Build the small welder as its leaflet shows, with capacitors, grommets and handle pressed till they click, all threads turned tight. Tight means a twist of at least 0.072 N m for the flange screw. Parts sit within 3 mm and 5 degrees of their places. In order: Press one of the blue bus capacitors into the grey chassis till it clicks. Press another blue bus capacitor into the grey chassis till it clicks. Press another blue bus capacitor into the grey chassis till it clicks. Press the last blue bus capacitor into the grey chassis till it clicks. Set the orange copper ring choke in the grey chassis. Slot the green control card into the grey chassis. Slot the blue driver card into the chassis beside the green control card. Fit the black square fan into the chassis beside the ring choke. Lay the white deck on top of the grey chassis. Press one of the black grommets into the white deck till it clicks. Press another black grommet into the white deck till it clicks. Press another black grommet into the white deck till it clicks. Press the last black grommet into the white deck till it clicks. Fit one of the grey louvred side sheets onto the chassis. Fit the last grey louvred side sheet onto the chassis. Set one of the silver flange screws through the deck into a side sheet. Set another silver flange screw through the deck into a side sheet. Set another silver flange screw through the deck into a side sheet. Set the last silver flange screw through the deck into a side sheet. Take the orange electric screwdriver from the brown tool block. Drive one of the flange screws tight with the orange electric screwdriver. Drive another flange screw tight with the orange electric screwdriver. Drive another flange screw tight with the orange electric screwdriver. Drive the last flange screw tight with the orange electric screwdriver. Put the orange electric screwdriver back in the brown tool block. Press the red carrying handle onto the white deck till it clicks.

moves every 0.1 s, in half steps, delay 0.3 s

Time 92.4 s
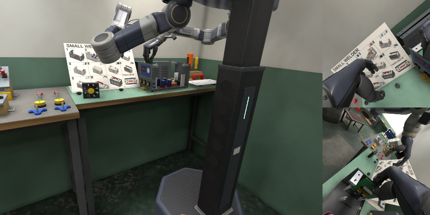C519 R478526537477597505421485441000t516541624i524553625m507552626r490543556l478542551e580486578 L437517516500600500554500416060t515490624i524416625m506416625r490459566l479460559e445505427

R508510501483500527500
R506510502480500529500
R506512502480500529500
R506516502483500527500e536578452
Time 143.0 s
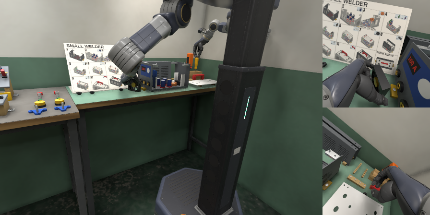C519 R566516601500600500445500584009t514535624i523558625m506559625r490540566l478539560e655478554 L457557522534571562587500451065t515508624i515399625m506456574r490459566l479461560e469511400

Lt500494500i500506500
Lt500494500i500506500
Lt500493500i500507500
L501500498t500494500i500503500
Li500504501
Lt500491501i500509501m500500498r500500498l500500498
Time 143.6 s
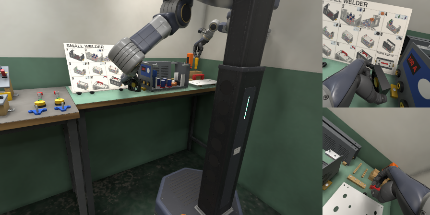C519 R566516601500600500445500584009t514535624i523558625m506559625r490540566l478539560e655478554 L457557522534571562587500451053t516500624i515407625m506456574r490459566l479461560e469511400

Lt500489501i501514501m500500497r500500497l501500497
Lm500500497
Lt500488501m500500497r500500497l501499497
Lm500500497r500500497
Lm500500497l500500498
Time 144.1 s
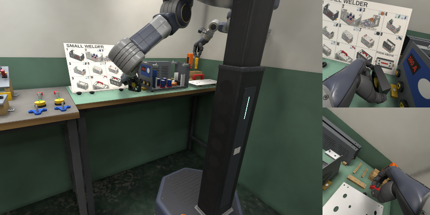C519 R566516601500600500445500584009t514535624i523558625m506559625r490540566l478539560e655478554 L457557522534571562587500451051t516499624i516409625m506456571r490460563l479461557e469511400

Lm500500497r500500497l500500498
hold
Lt499485500i500515500m500500497r500500497l500499498
Lt500476499i501524499r499499498
L501496498t500471498i501529498m500499497l500499498
L501482498t501471498i502529498r500499499
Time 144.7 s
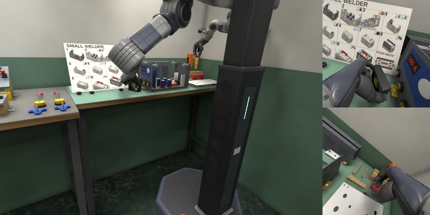C519 R566516601500600500445500584009t514535624i523558625m506559625r490540566l478539560e655478554 L457557522534571562587500451051t516498625i515409625m506456566r491460558l479460553e469511400

L500464500r500499499l500499499e482480497
L501442498r500499499l500499499e474466496
L501422498e469456496
L501408498e467446497
L501402498e463436500
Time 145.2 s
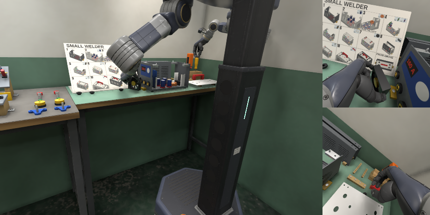C519 R566517601500600500445500584009t514535624i523558625m506559625r490540566l478539560e655478554 L456552522534571562587500451050t515498625i515409625m506455563r490458557l478459551e465506399

L500400500m500500499r500499499e462428502
L504398501e464424505
L512400507503502499500e467424508
L525406514503506497500e468428520
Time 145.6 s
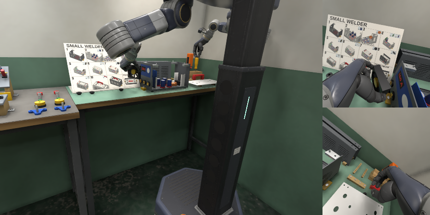C519 R566516601500600500445500584009t514535624i523558625m506559625r490540566l478539560e655478554 L456532522534571562587500452050t515498625i515409625m506455563r490458557l478458551e458492399

L543424526506510496500e468454532
L562446540509514495500e462484547
L573474549509518493500
L579498551510518491500
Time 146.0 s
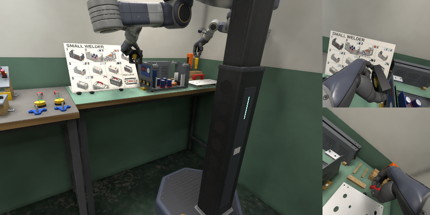C519 R566516601500600500445500584009t514535624i523558625m506559625r490540566l478539560e655478554 L462509525538569562585500448050t515497625i515409625m506455562r490457556l478458551e450478403

L579514551509518493500
L581524552509520493500e479562580
L581528552507518492500e485564580
L581528550507518492500e496566580
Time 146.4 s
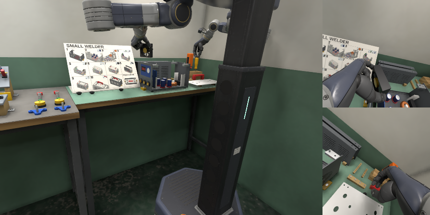C519 R566517601500600500445500584009t514535624i523558625m506559625r490540566l478539560e655478554 L479507537550563560577499437050t515497625i515409625m506455562r490457556l478458551e442486418

L579528551509518493500e506562578
L579528551509518493500e513558576
L579528551509518493500e518554574
L579526551509518493500
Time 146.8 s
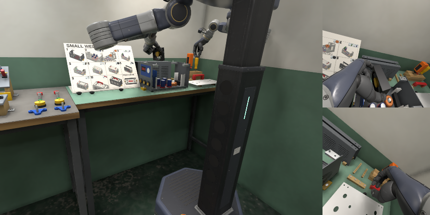C519 R566516601500600500445500584009t514535624i523558625m506559625r490540566l478539560e655478554 L495513547561557556568499427050t515497625i515409625m506455562r490457556l478458551e441500436

L579528551509518493500
L572528546507518492500
L546530529507512494500
L521530513t503471498e520528508
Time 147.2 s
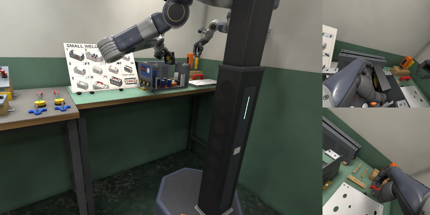C519 R566517601500600500445500584009t514535624i523558625m506559625r490540566l478539560e655478554 L514519559571549550557500418050t515497625i515409625m506455562r490457556l478458551e447512453

L509526506503500497500e517524500
L509520504e518522499
L509518504501498496500e515518500
L507514503e513514499
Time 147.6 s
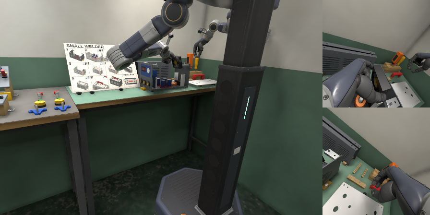C519 R567517601500600500445500584009t514535624i523558625m506559625r490540566l478539560e655478554 L523526565576545546551502414050t515497625i515409625m506455562r490457556l478458551e451518457

L504510501501500498500e509510499
L503504499e504504500
Le502502501
L501498496
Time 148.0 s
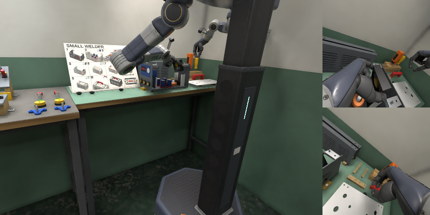C519 R567517601500600500445500584009t514535624i523558625m506559625r490540566l478539560e655478554 L525530567577543547552501414050t516497625i515409625m506455562r490457556l478458551e454522457

hold
hold
hold
L503500499
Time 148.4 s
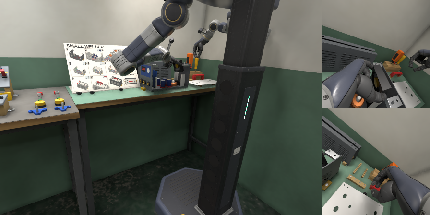C519 R566517601500600500445500584009t514535624i523558625m506559625r490540566l478539560e655478554 L525530567577543547552501414050t516497625i515409625m506455562r490457556l478458551e455522457

L504504500
L506508500503500499500
L506510500
L504510500
L505508498
L505508498499498502500
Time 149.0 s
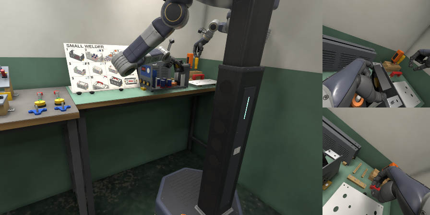C519 R567517601500600500445500584009t514535624i523558625m506559625r490540566l478539560e655478554 L526531567578542547551502414050t516497625i515409625m506455562r490457556l478458551e456524457

L504508500499500504500
L506506500497500507500
L506506502494498509500
L505506504494500510500e492486525
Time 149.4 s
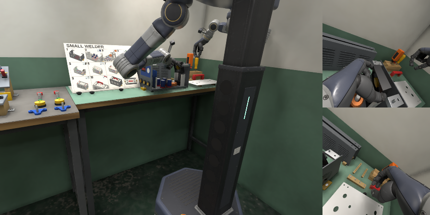C519 R566517601500600500445500584009t514535624i523558625m506559625r490540566l478539560e655478554 L527533568577543547552502414050t516497625i515409625m506455562r490457556l478458551e458525457

L505506504493500512500
L506506502491500512500
L506506502491500512500
L506506502493500512500t501472498
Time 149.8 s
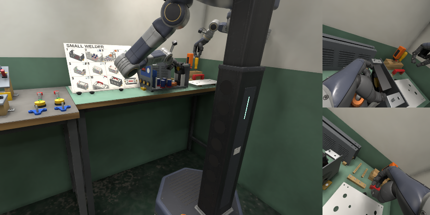C519 R567517601500600500445500584009t514535624i523558625m506559625r490540566l478539560e655478554 L528536569573551545552502414050t516497625i515409625m506455562r490457556l478458551e457523462

L506506500493500512500
L506506500494500510500e494484530
L506508502494500510500
L506508502494500509500
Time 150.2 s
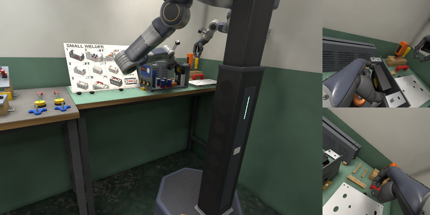C519 R567517601500600500445500584009t514535624i523558625m506559625r490540566l478539560e655478554 L529537569568560542552501414050t516497625i515409625m506455562r490457556l478458551e456521468

L504506500495500507500
L503508499498500506500
L503510499499502504500
L501510498497502503500
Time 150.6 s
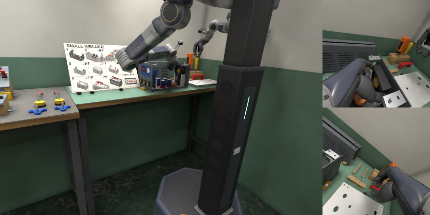C519 R567517601500600500445500584009t514535624i523558625m506559625r490540566l478539560e655478554 L530539570564566539552501415050t516497625i515409625m506455562r490457556l478458551e456519473

L501508498
L501508498499500502500
L501510498499500504500
L501508498
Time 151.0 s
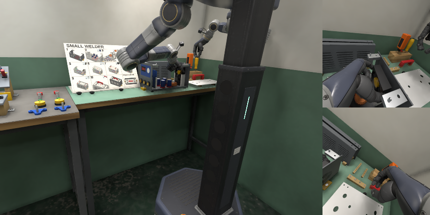C519 R567517601500600500445500584009t514535624i523558625m506559625r490540566l478539560e655478554 L531542570562569537551501414050t516497625i515409625m506455562r490457556l478458551e456518474

hold
hold
hold
Lt500486500i501515500
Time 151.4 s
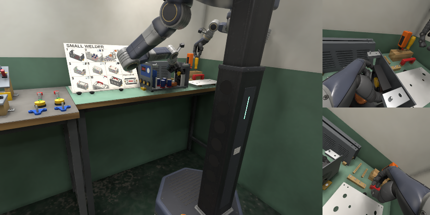C519 R567517601500600500445500584009t514535624i523558625m506559625r490540566l478539560e655478554 L531544570561570537551501414050t516497625i515409625m506455562r490457556l478458551e457519474

Lt500501500i500501500
Lt500501500i500498500
Lt500502500i500497500
Lt500503500i500496500
Lt500505500i500495500m500501503r500501502l500501501
Lt500503500i500497500m500501507r500503503l501503503
Lm500502507r500502506l500501504
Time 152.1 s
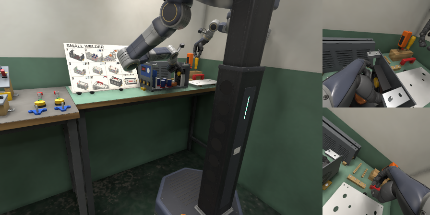C519 R567517601500600500445500584009t514535624i523558625m506559625r490540566l478539560e655478554 L531544570561570537551501414055t515500624i515406625m506455562r490457556l478458551e457519474

Lm500501507r500501504l500501503
Lm500500505l500499504
Lm500499504r500499504l501501504
Ll501501504
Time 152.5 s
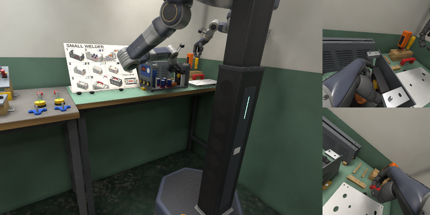C519 R567517601500600500445500584009t514535624i523558625m506559625r490540566l478539560e655478554 L531544570561570537551501414059t515504624i515402625m506457569r490460560l478460554e457519474

Lr500500502
L494494493r500500502
L481486484r500501501
L470478477e477482478
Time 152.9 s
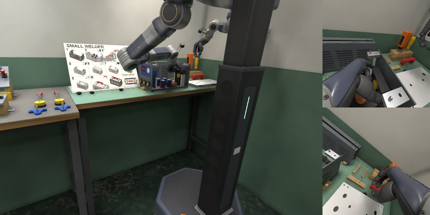C519 R567517601500600500445500584009t514535624i523558625m506559625r490540566l478539560e655478554 L531544570561570537551501414059t515504624i515402625m506456574r490459564l479461559e457519474

L468474477e472476478
L467460476e470470479
L465440475e465460484
L468434477e466454488
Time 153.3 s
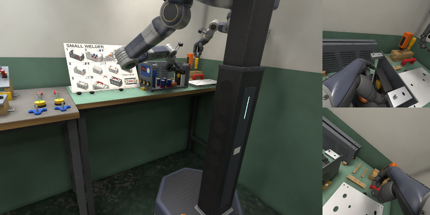C519 R567516601500600500445500584009t514535624i523558625m506559625r490540566l478539560e655478554 L525540567561570537551501414060t515504624i515402625m506456574r490460566l479461559e452515470

L477444482e473460491
L486462488e484472496
L494482493
hold
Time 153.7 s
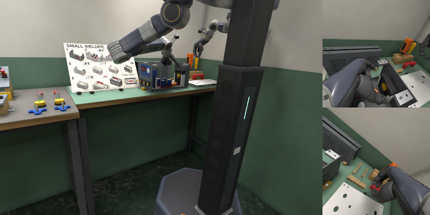C519 R567517601500600500445500584009t514535624i523558625m506559625r490540566l478539560e655478554 L519529563561570537551501414060t515504624i515402625m506456574r490460566l479461559e446507466

hold
hold
Lt499501500i500499500
Lt499504500i500496500
Lt500506499i500494499
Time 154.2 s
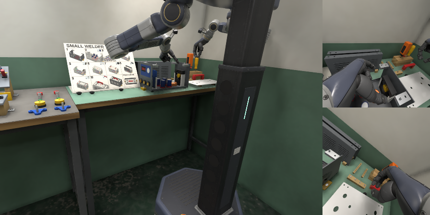C519 R567517601500600500445500584009t514535624i523558625m506559625r490540566l478539560e655478554 L518525562561570537551501414060t515504624i515402625m506456574r490460566l479461559e445505466

Lt500507499i500494499
hold
hold
hold
hold
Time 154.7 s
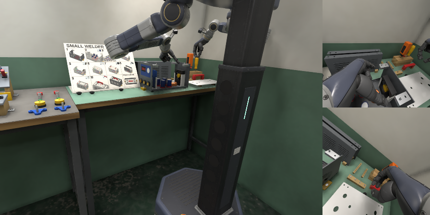C519 R567517601500600500445500584009t514535624i523558625m506559625r490540566l478539560e655478554 L518525562561570537551501414071t515512623i515395624m506456574r490460566l479461559e445505466

hold
Ri500501501
Rt500493502i500510503m500496496
Rt500477503i498526503m499485482
Rt501462501i496538500m499484464
Rt501461498i493536496m501491460
Rt501473496i494523495m501500469
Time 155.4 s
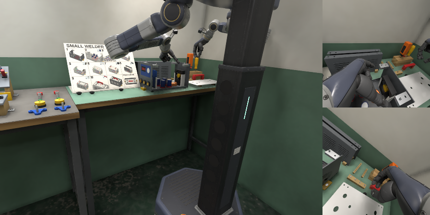C519 R567517601500600500445500584018t514528626i523569628m505553619r490540566l478539560e655478554 L518525562561570537551501414072t515512623i515394624m506456574r490460566l479461559e445505466

Rt500487497i495510497m501502484
hold
hold
hold
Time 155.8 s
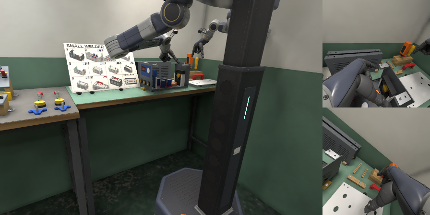C519 R567517601500600500445500584070t515489624i516605624m506544576r490540566l478539560e655478554 L518525562561570537551501414072t515512623i515394624m506456574r490460566l479461559e445505466

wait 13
R507492499499500502500t500503501i500490502 L499476497t500491502i500510502
R517492500499500504500t500511501i500483499 L504456500499500502500t500484501i500517499
R536518506498500506500t500511501i500484497 L535458514494498510500t500485500i500516497e507458578
R552552510497500507500t500512500i500487490 L570470530490498520500t500489496i500513490e534446630
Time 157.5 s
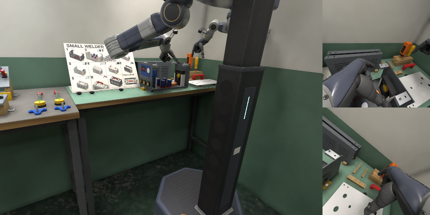C519 R567516601500600500445500584072t515488623i515605624m507544574r490540566l478539560e656478553 L518525562561570537551501414071t515512623i515395624m506456574r490460566l479461559e444504467

R561568514496500509500t500509496i501488484 L589482540488496525500t500491490i501512484e562446647
R561570514496500511500t500511490i501489487 L597492543484496528500t501489484i501511487e586444644
R560568511496500509500t500512483i501492492 L599496544484496530500t501491486i502508492e604440632
R559566509498502510500t501510485i501497498 L598498541486496529500t501491491i501503498e619444612
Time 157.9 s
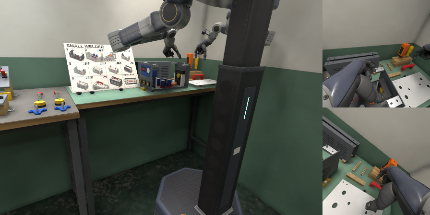C519 R575523603495600498445499584048t515502624i515584618m507544574r490540566l478539560e661486542 L527517566553578533552501415043t515494622i515416618m506456574r490460566l479461559e451494491

R557566508498502510500t500508494 L597506539487498527500t500496497i500502500e628460588
R558566510496500509500t500502502i501495499m500500499r500500499l501500499 L593520537485498526500t500496499i500501500e627470566
R558568512496500509500t500501499i500499500m499500500r499500500l501500500 L578546531488498523500i500502499
R556568512497500507500t500501497r500500501 L559570524493498519500t500494498i501506498m500500498r500500498l500499498
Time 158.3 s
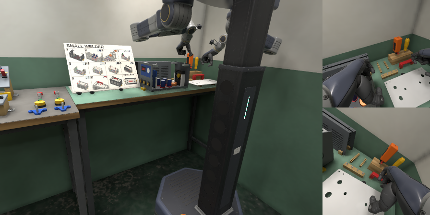C519 R590541607486599495446497584028t516517608i517574607m507544574r490540566l478539560e664497529 L551518578531592523554503416025t516481607i517426608m506456574r490460566l479461559e477482516

R546560508498500506500t500500497r500500501e490528481 L535588514496498511500t500500499i500502500m500500501r500500501l500500501
R533550504499500504500t501503499e491522490 L516596504499500504500t501495499i501506499m500500498r500500499l500500499
R517534500499500502500t500504499i500496499m501500499r500500499l500500499e491518496 L503600499t500502501i499497501m500500501r500500501l500500501
R505520498t501502500i499500500m501500500r500500499l499500500e494512500 L499600497500500500500
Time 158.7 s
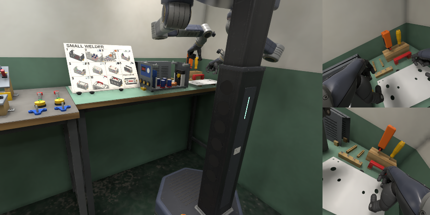C519 R601554609480598492447496584025t516518607i517573607m506544574r490540566l479539560e662505523 L563530583517597517555504417020t516478606i517430606m506456573r490460565l479461558e497484522

R499508497t500503499i500496499m500500499l500500499e497504501 L499588497
Rt500499500i500502500m500500501r500500501l500500501 L501572496
Ri500502500 L501548496
L499526497
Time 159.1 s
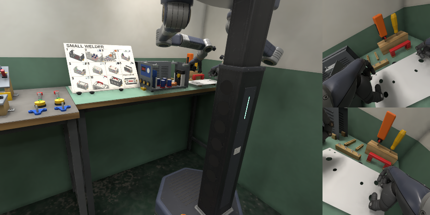C519 R604561610479597491447496584022t517521606i517571607m506544574r490540566l478539559e661508522 L564552584516597515555504417021t516478606i517428607m506456574r490460565l478461559e500494520

R499498497 L497510497
hold
L499498497
hold
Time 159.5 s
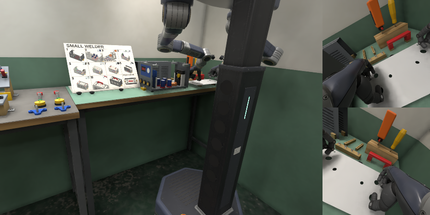C519 R604561610479597491447496584023t516521606i517573607m506544575r490540566l478539560e661507522 L565562584516597516555504417022t516479606i517427607m506456574r490460566l478461559e502498519

hold
R501506498 L499506497e504496501
R501516498502500501500 L498516499
R499518497 L498518499
R501514498 L499516497
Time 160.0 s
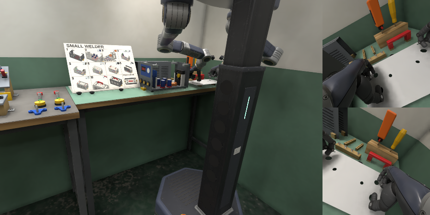C519 R605563610479597491447496584023t516520606i517573607m506544575r490540567l478539560e661508522 L564563584516597516555504417022t516479606i517427607m506456574r490460566l478461559e502498519

R501510498 L501512498
R499508497 L501508498
R499508497 L499508497
R499510497 L500512496
